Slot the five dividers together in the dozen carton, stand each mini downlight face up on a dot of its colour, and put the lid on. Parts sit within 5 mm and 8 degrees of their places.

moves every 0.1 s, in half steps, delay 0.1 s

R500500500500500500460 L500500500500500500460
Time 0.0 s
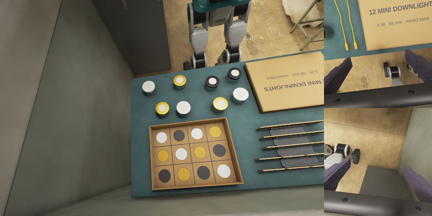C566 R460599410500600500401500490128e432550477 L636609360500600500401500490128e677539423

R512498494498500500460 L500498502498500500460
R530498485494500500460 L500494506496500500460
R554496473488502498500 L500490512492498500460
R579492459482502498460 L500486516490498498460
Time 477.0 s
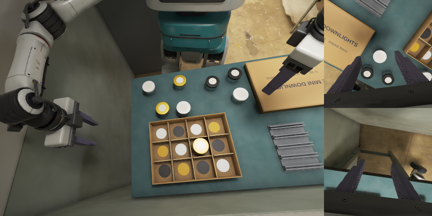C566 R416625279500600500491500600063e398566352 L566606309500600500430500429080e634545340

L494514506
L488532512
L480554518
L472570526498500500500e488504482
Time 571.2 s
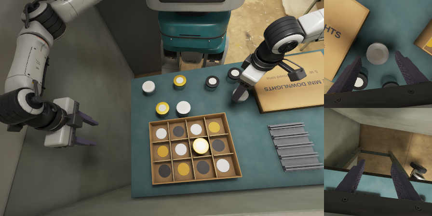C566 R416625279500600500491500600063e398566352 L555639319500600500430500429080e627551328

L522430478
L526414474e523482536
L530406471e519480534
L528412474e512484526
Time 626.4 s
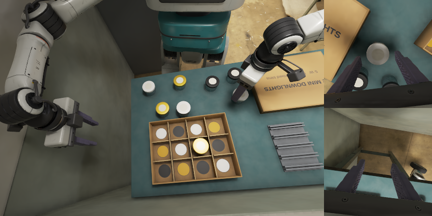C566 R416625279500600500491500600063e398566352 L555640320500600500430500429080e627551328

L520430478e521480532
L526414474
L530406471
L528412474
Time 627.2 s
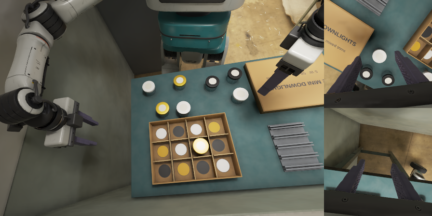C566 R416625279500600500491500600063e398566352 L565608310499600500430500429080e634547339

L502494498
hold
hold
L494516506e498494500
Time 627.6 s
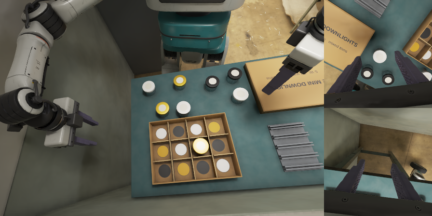C566 R416625279500600500491500600063e398566352 L566606309500600500430500429080e634546339

L486534512
L480554520
L474570526
L469584531
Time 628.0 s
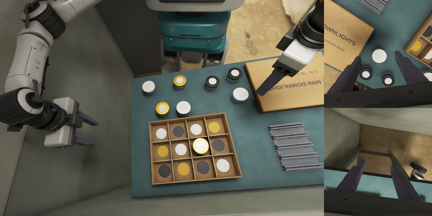C566 R416625279500600500491500600063e398566352 L563613312500600500430500429080e633546338

L467592533
L472586526e475508466
L482574520
L490556512
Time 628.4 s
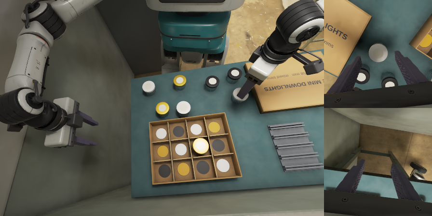C566 R416625279500600500491500600063e398566351 L556632318501600500430501429080e628548331

L494538506
L498520502
hold
hold
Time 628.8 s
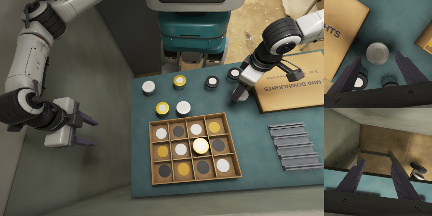C566 R416625279500600500491500600063e398566351 L555641320500600500430500429080e626551327

hold
hold
L504484494
L510468488
L516448484
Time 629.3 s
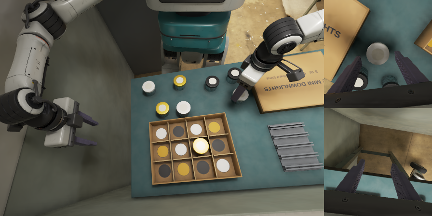C566 R416625279500600500491500600063e398566352 L555639320500600500430500429080e627551328

L522430480
L528414474e523478538
L530406471e519478534
L528412474
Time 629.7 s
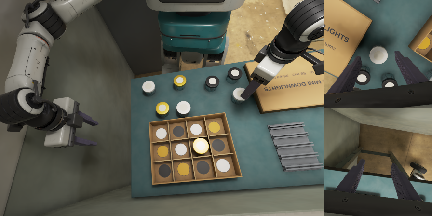C566 R416625279500600500491500600063e398566352 L560625315499600500430500429080e632548335

L524426478
L516444482
L512462488
L506482494
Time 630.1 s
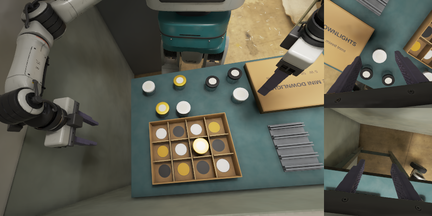C566 R416625279500600500491500600063e398566352 L565608310499600500430499429080e634546339

hold
hold
L494516506
L488534512
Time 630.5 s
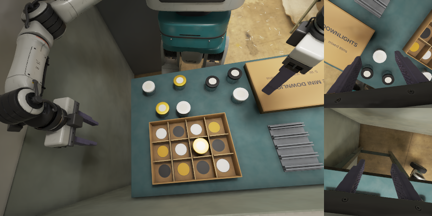C566 R416625279500600500491500600063e398566352 L566606309500600500430500429080e634545339

L480554520
L472570526e488502482
L469586531
L467592533
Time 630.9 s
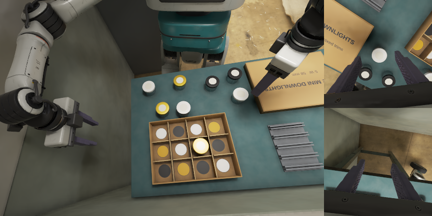C566 R416625279500600500491500600063e398566352 L561617313500600500430500429080e633546337

L472586526
L480574518
L488556510e482510478
L496538506
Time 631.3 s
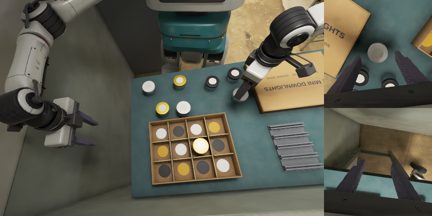C566 R416625279500600500491500600063e398566352 L555636319500600500430500429080e627549329

L498518502
hold
L500500500
hold
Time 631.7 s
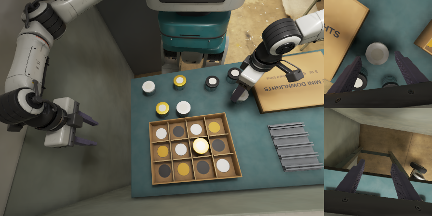C566 R416625279500600500491500600063e398566352 L555641320500600500430500429080e626550327

L502498500
L506486496
L510468490
L516446482
L522430478
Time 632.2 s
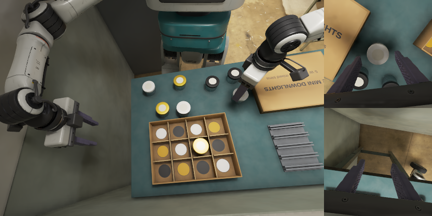C566 R416625279500600500491500600063e398566352 L556637319500600500430500429080e628550329

L526414474
L530406471e515480532
L528412474
L524424478500500498500
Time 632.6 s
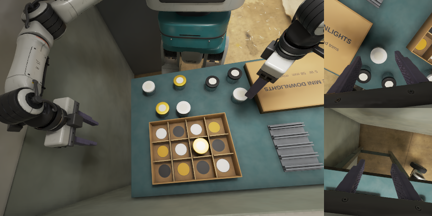C566 R416625279500600500491500600063e398566352 L561619313499600500430500429080e633547337

L518446484
L512464488
L506482494
hold
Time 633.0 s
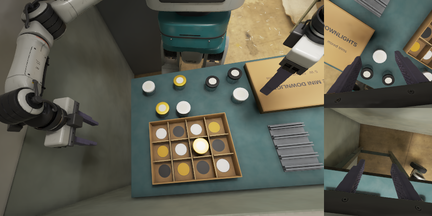C566 R416625279500600500491500600063e398566352 L565606310500600500430500429080e634545339

hold
L494516504
L486534512
L478554520
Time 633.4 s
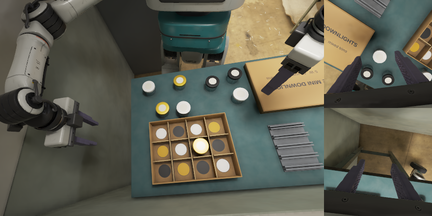C566 R416625279500600500491500600063e398566352 L565607310500600500430500429080e634545339

L474570526e488504482
L471584531e484504476
L469590533e475510466
L472586528e477514464
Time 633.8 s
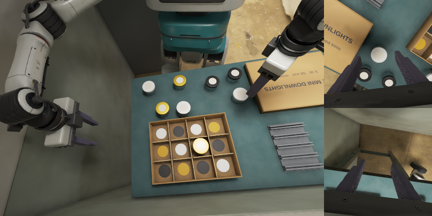C566 R416625279500600500491500600063e398566352 L560622315501600500430501429080e631546335

L480574520e479514470
L488556510e486516478
L494538504e494522486
L498520502
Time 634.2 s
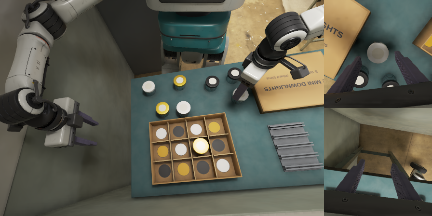C566 R416625279500600500491500600063e398566352 L555638320501600500430501429080e626549328

L500506500
hold
hold
hold
L504484496
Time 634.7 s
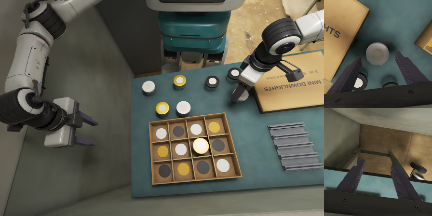C566 R416625279500600500491500600063e398566352 L555641320500600500430500429080e626551327

L510468490
L518448484
L522430478
L526414474
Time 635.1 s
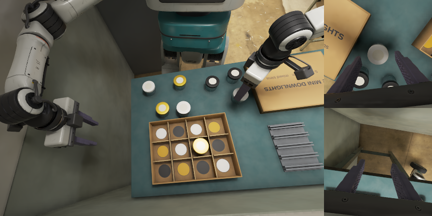C566 R416625279500600500491500600063e398566352 L557634318500600500430500429080e629550331

L530406471
L528412474e512482526
L524424478e506480518
L518444484
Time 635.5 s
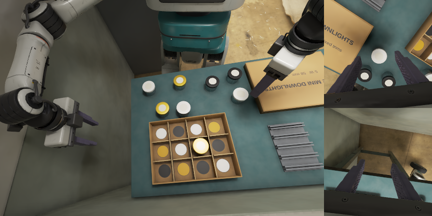C566 R416625279500600500491500600063e398566352 L563615312500600500430500429080e634547338

L512464488
L506482494
hold
hold
